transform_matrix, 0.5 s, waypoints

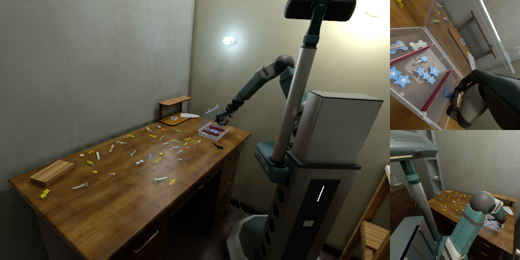R 528 296 782, 16 -19 -97, 63 78 -5, 0, tips 18 36 106, 19 52 108, 7 45 63. Base. Camera -823 637 1342, 91 -10 -41, -8 -99 8
matrix: -0.762 0.628 0.158 0.528 0.602 0.777 -0.186 0.296 -0.239 -0.047 -0.970 0.782; gripper: 0.000; thumb: 0.018 0.036 0.106; index: 0.019 0.052 0.108; middle: 0.007 0.045 0.063
base: 0.000 0.000 0.000

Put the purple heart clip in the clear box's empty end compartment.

matrix: -0.762 0.627 0.164 0.530 0.600 0.778 -0.187 0.301 -0.245 -0.044 -0.969 0.761; thumb: 0.019 0.040 0.104; index: 0.020 0.048 0.106
